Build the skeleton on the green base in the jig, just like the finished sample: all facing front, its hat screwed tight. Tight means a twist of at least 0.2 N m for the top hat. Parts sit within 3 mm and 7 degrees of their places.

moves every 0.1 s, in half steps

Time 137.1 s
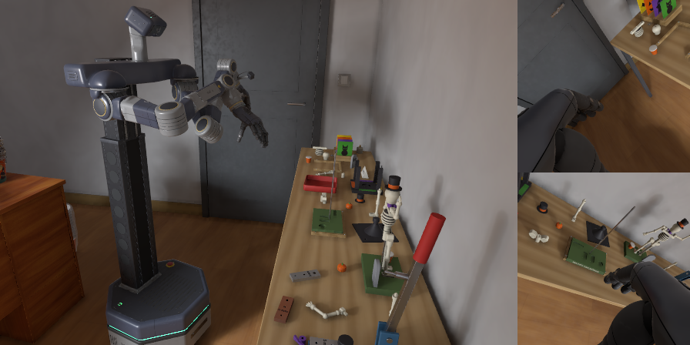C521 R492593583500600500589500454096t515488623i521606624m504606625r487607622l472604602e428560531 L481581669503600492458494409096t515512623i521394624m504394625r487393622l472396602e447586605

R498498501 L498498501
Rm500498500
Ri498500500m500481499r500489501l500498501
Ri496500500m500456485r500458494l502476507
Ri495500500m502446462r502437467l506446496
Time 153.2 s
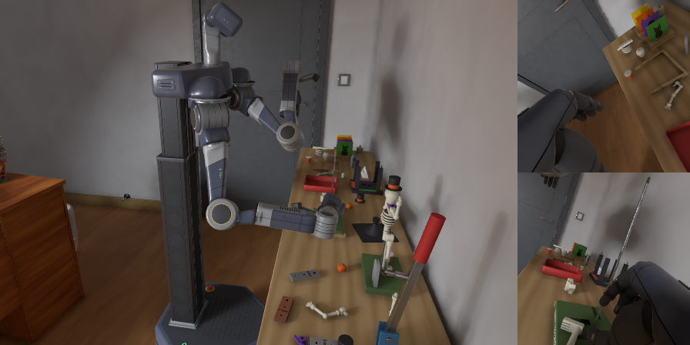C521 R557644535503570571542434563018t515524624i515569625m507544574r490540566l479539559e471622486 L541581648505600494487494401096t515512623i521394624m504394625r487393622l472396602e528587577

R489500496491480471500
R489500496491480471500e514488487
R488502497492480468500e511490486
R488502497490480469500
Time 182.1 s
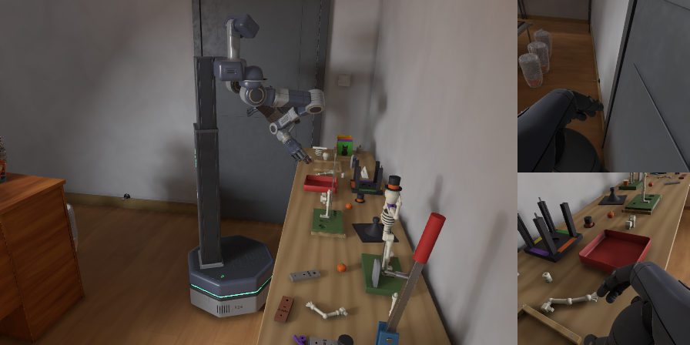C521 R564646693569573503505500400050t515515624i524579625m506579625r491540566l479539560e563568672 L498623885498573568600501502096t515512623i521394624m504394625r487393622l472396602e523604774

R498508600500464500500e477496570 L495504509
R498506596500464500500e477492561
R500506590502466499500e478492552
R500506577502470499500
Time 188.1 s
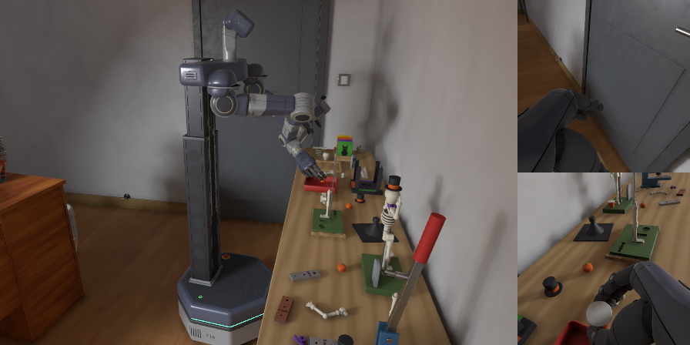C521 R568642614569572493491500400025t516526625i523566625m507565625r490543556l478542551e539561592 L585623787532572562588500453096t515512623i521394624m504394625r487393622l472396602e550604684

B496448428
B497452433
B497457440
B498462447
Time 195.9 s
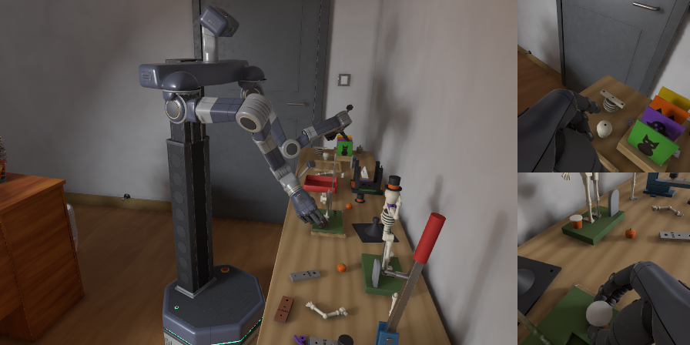C521 R556653534561579508508504400025t515526624i524565625m507565625r490543556l478542551e493553521 L607623716549572549571500429071t515512623i515395624m506457575r490459568l479461563e534618648

hold
Rt501506499i500497499m499497499 L506506493t500492501i500508501r500500499l500500497
Rt500499500i500499500m500499500 L519522480t500488502i500511502
Rt500498500i500501500m500502500 L532536470t500487501i500513501
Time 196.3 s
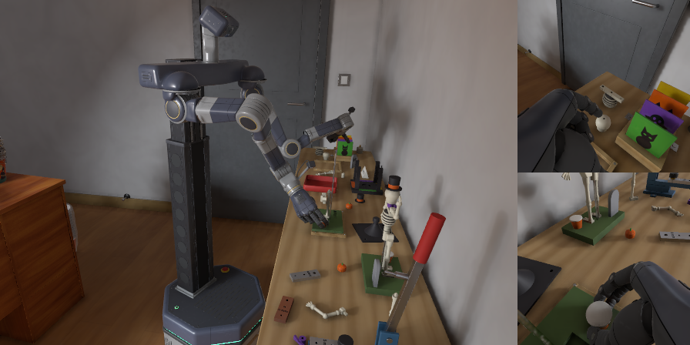C521 R556653534561579508508504400027t515524624i524566625m506565625r490543556l478542551e493553521 L611627713549572549571500429057t515503625i515404625m506457575r490459567l478461560e534618647

Rt500498500i500503500m500503500 L544546462t500488500i500513500
Rt500497500i500504500m500504500 L546548461t500490500i500511500
Rt500494500i500508500m500508500r500499502l500499501 L542544463t500489500i500511500
R488488499t500495500m500507500r500497503l501498505 L534536469t500489500i500512500
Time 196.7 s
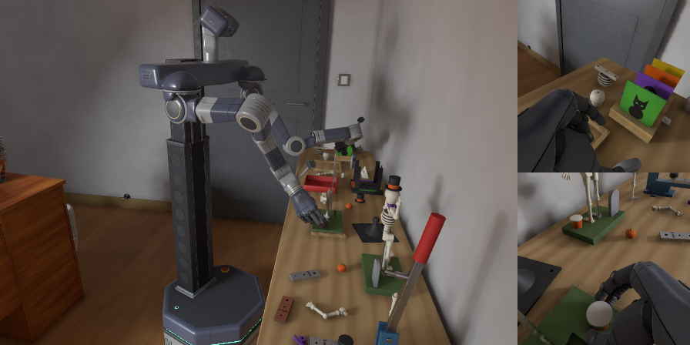C521 R556653534561579508508504400038t515520624i524573625m506572625r490542557l478541551e493553521 L621637705549572550571501429035t515489625i515420626m506457575r490460567l478461560e539614646

R474470496m500505500r500499505l500499504 L526528475t500491500i500512500
R464458488500498500500i500502500r500499503l500499503 L515516484t500491500i500511500
R458460475501492497500r500500502l501499504 L504504494t500491500i500505500
R459470459501482493500r500500502l501499504 Lt500498499i500505499r500500499
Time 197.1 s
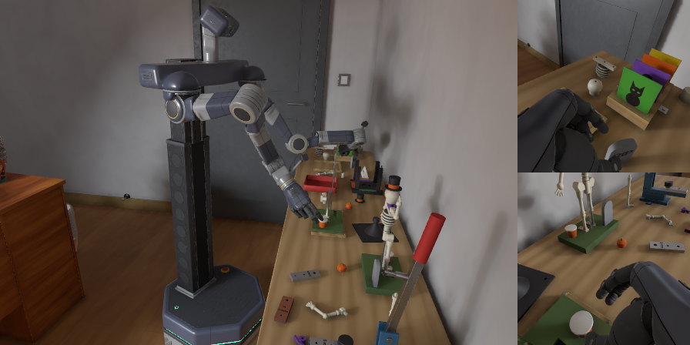C521 R549645531561578511513504401043t515518624i524576625m506576625r490541561l479539557e489545516 L624641703549572549571500429018t515477625i515431626m506457575r490460566l478461560e542611645

R462482441502474490500r500500502 Lt501486496i502517495m500500498r500500497l501500498
R463490429503470488500r500500502e410496418 Lt500498500i500502500m500499500r499500500l501500500
R464494426503468488500r500500502l500500501e386512409 Lt501488498i501508498m500500498r500500499l500500499
R464494426503466488500r500500502e379516423 Lt499503501i498492502m500500501r500500501l500500501
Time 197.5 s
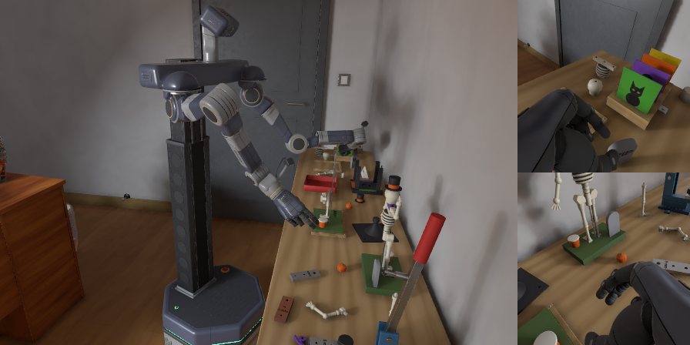C521 R541643516563573527536504407043t515518624i524576625m506576625r490541564l479539559e470543500 L624640703549572549571500429004t516468623i516441623m507457573r490460565l479461559e542611645

R465492428503466488500r500500502e372522438 Lt499503501
R464492431503466488500e367530449 Li499493502
R466494436503468488500e355556461
R472496444502474490500e353584477 Li500499500
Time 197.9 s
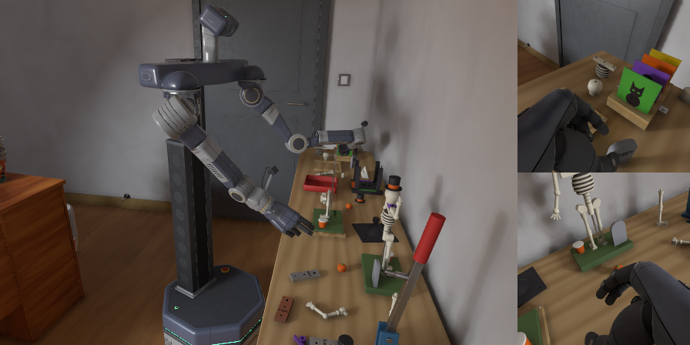C521 R534641502561566544557502418043t515518624i524576625m506576625r490541565l478539559e440550488 L624641703549572549571500429013t515474624i515433626m507457574r490460566l479461559e542611645

R480496456501480493500
R486494469499488494500
R491496484
hold
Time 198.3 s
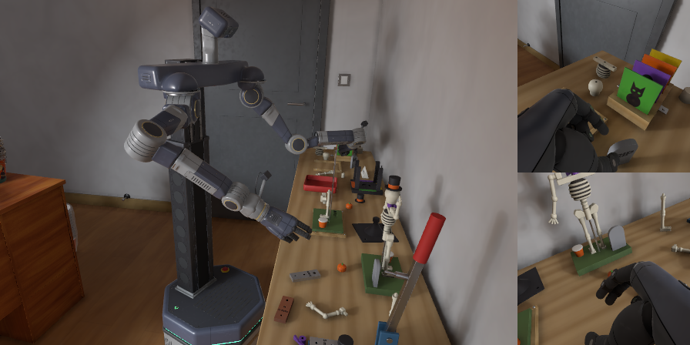C521 R531641496559564548563500423043t515518624i524576625m506576625r490541566l478539559e419567489 L624640702549572549571500429014t515474624i515433625m507457574r490460566l479461559e542612645

hold
R501500502
hold
R498498501
hold
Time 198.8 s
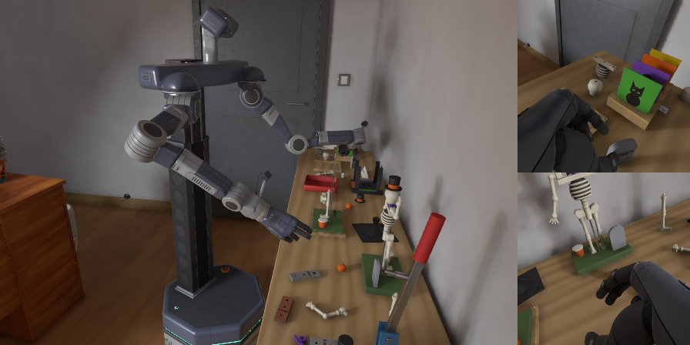C521 R531641496559564548563500423043t515518624i524576625m506576625r490541566l478539559e418567489 L624640703549572549571500429014t515474624i515433625m507457574r490460566l479461559e542612645

R499498503
R500498504 L499500503
hold
hold
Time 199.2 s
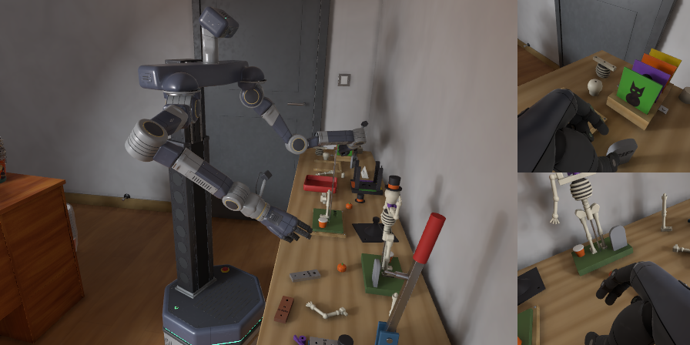C521 R532641497559564548563500423043t515518624i524576625m506576625r490541566l478539559e419567489 L624641703549572549571500429014t515474624i515433625m507457574r490460566l479461559e542612645

hold
L508514512
L516528521497500499500
L518526520
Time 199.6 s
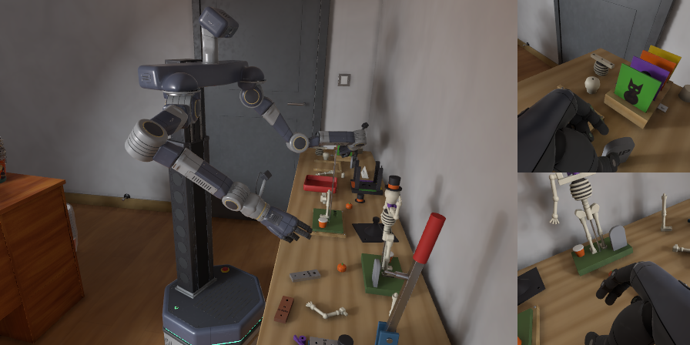C521 R531641497559564548563500423043t515518624i524576625m506576625r490541566l478539559e419567489 L626644705549572549571500429014t515474624i515433625m507457575r490460566l479461559e544610647

L515520517
L510516513500500500500
L505514511
L503506507
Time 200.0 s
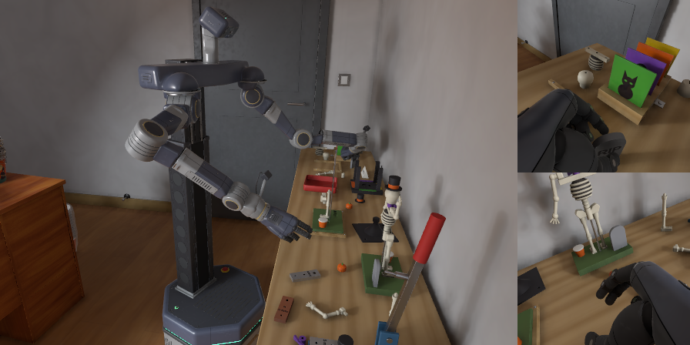C521 R532641497559564548563500423043t515518624i524576625m506576625r490541566l478539559e419567489 L629648708549572549571500429014t515474624i515433625m507457575r490460566l479461559e547607649

hold
hold
hold
L497500499t500495500i500505500
L500502500
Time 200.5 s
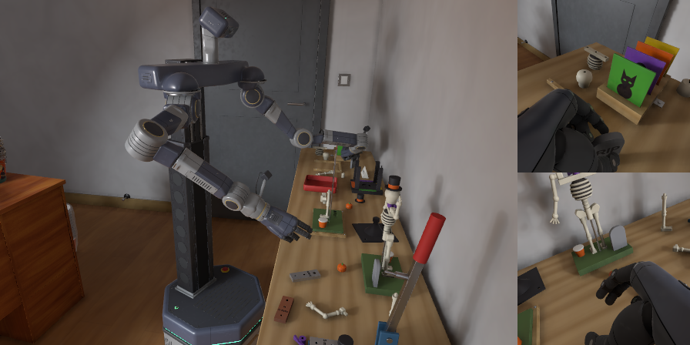C521 R532641497559564548563500423043t515518624i524576625m506576625r490541566l478539559e419567489 L629648708549572549571499429012t515473624i515434625m507457574r490460566l479461559e548606650

Lt500495500i500505500
Lt500496500i500505500
Lt500496500i501505500
Lt500496500i501505500
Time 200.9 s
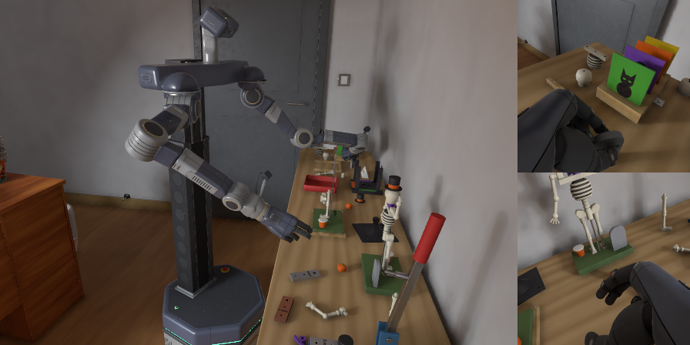C521 R532641497559564548563500423043t515518624i524576625m506576625r490541566l478539559e419567489 L630649708549572549571499429003t515467624i516441626m507457574r490460566l479461559e548606650

Lt500496500i501505500
L497496499t500499500i500501500
L497482499t500496498i500505498m500500499
L498468501t501491497i501509497m500500497r500500497l500500498
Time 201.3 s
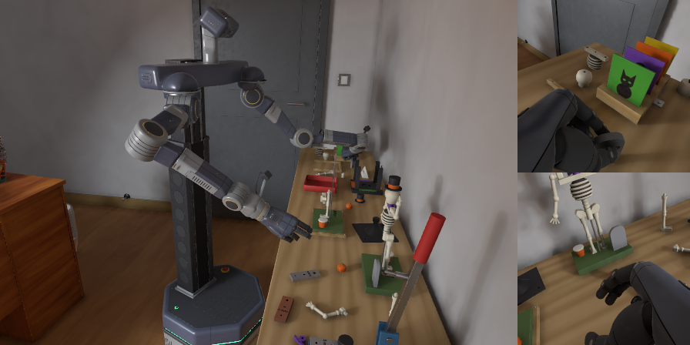C521 R532641497559564548563500423043t515518624i524576625m506576625r490541566l478539559e419567489 L630647708549572549571499429000t515465625i516443626m507457574r490460566l479461559e548606649

L496466502t501488496i502511496l501500497
L497472499m500500497r500500497
L497484499i502511496m500500497r500500497l501499497
Lm500500497r500500497
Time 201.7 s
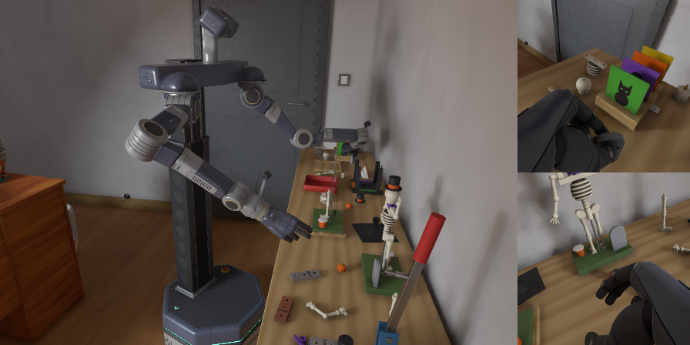C521 R531641497559564548563500423043t515518624i524576625m506576625r490541566l478539559e419567489 L630642708549572549571499429000t515464624i516444625m507456570r490460562l479461556e548606649

Lm500500497r500500497l500500498
Lm500500497r500500497l500500498
L496498500
L487496486498510501500t502489497m500500497r500499498l500499498
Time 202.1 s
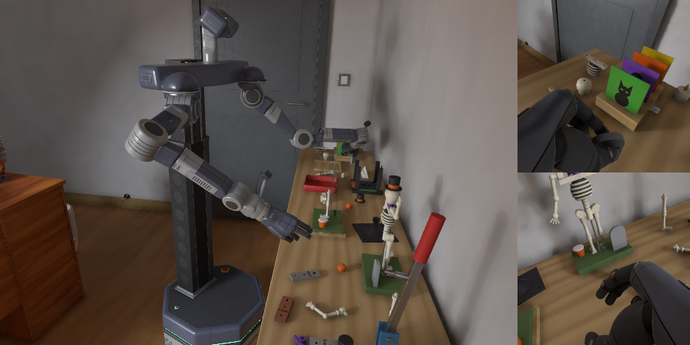C521 R532641497559564548563500423043t515518624i524576625m506576625r490541566l478539559e419567489 L629642708550572548570499429000t515464624i516444625m507456566r490460558l479460553e548607649

L477494469496522502500
L469492457496530502500
L464490450496534502500m500499498r499499499l500499499
L462490447496536500500
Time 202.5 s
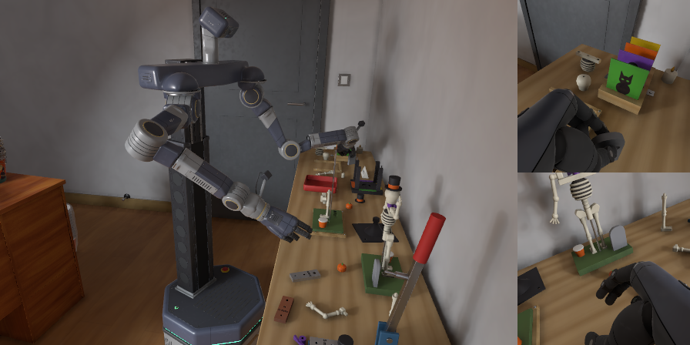C521 R531641497559564548563500423043t515518624i524576625m506576625r490541566l478539559e419567489 L623640697558575533551498414000t515464624i516444625m507455564r490458557l478459552e534619644

L462490447494536501500
L462490447495536503500r500499499
L465490448495536503500
L465492448495536503500
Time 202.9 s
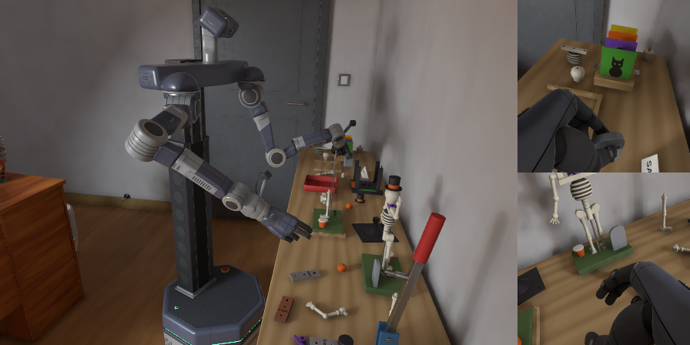C521 R531641497559564548563500423043t515518624i524576625m506576625r490541566l478539559e419567489 L615639684563577512526494404000t515464624i516444625m507455563r490458556l478459551e519627643

L465492448496536502500
L465492448494536501500
L466492450494536501500
L468492449495536503500
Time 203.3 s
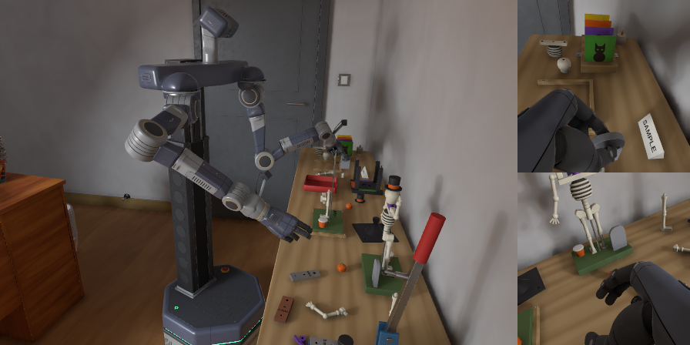C521 R531641497559564548563500423043t515518624i524576625m506576625r490541566l478539559e419567489 L607637671563577492498491400000t515464624i516444625m507455563r490458556l478459551e506631644

L467492447495536503500
L467494447495536503500
L468494444495536503500
L469494442495536503500
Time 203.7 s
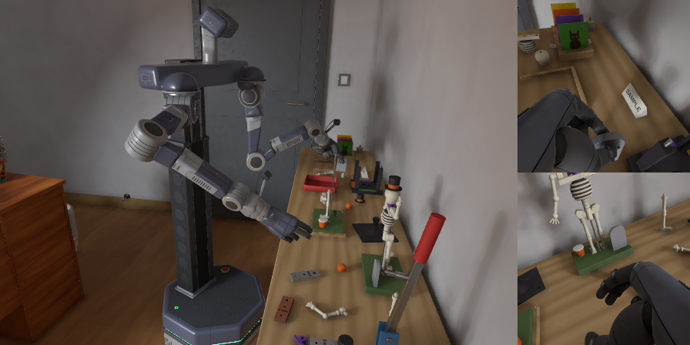C521 R531641497559564548563500423043t515518624i524576625m506576625r490541566l478539559e419567489 L600636658556578472471487405000t515464624i516444625m507455563r490458556l478459551e496632646

L472496438495536503500
L473496436495536503500
L474496433493536503500
L475498430492536502500
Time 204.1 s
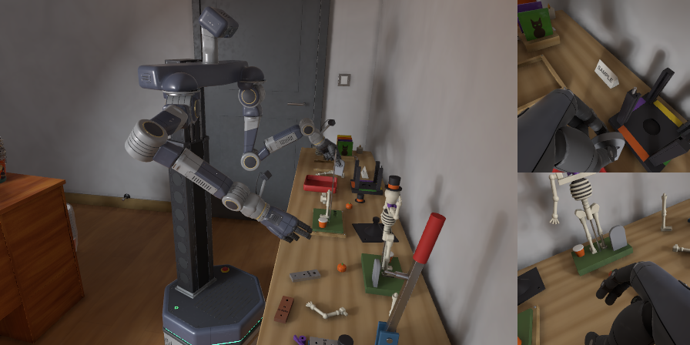C521 R531641497559564548563500423043t515518624i524576625m506576625r490541566l478539559e419567489 L594635642545577455447482417000t515464624i516444625m507455563r490458556l478459551e490633648

L476500428494536501500
L478500422495538503500
L480502419495538503500
L483502411495536503500
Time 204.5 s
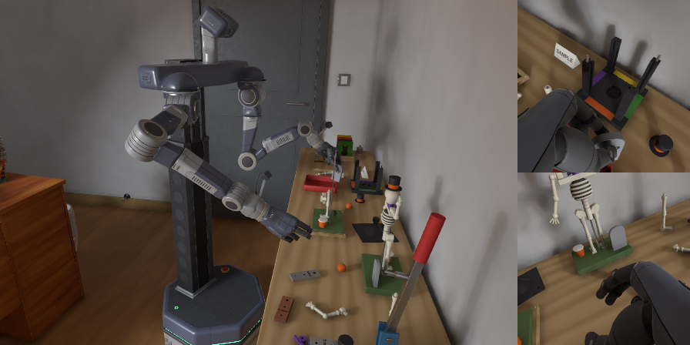C521 R531641497559564548563500423043t515518624i524576625m506576625r490541566l478539559e419567489 L589635623528576441426478437000t515464624i516444625m507455563r490458556l478459551e488633649

L485504406495536503500
L485506406495536503500
L485506406494536501500
L486504403492536502500
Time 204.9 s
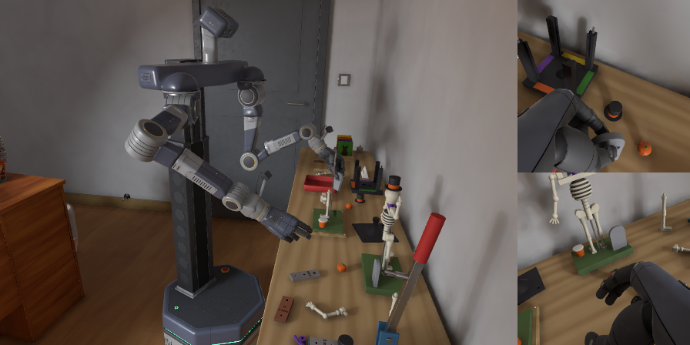C521 R531641497559564548563500423043t515518624i524576625m506576625r490541566l478539559e419567489 L585637601510573433412475460000t515464624i516444625m507455563r490458556l478459551e491633648

L486504403493536503500
L486506403495536503500
L484506404495536503500
L485504406495536503500
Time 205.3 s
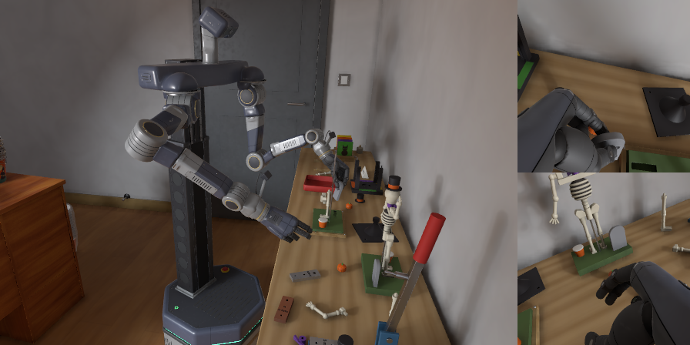C521 R531641497559564548563500423043t515518624i524576625m506576625r490541566l478539559e419567489 L581638579488570430405471487000t515464624i516444625m507455563r490458556l478459551e499632645

L486504407494534501500e541488483
L488504422496528500500
L490506441496522502500
L495514465496514502500
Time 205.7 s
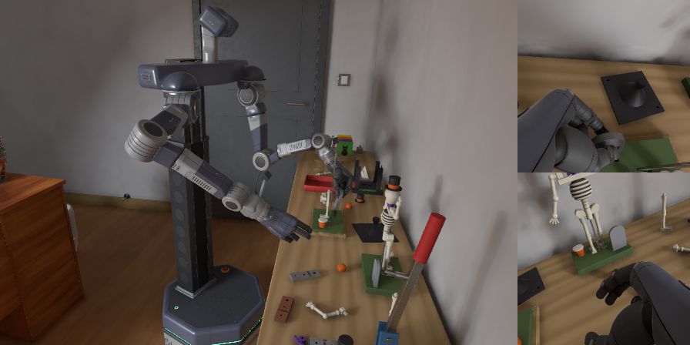C521 R531641497559564548563500423043t515518624i524576625m506576625r490541566l478539559e419567489 L578640563473568432405470508000t515464624i516444625m507455563r490458556l478459551e506630641

L498522486
L498516496499502498500
hold
hold
hold
